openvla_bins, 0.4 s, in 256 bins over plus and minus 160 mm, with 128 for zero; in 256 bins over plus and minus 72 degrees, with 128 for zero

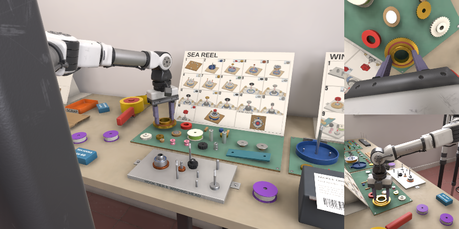R -30 17 955, 5 92 38, -87 23 -44, 53. Base. Camera 411, -5 -92 -38

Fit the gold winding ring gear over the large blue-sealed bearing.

127 138 65 128 128 128 101 128 128 128
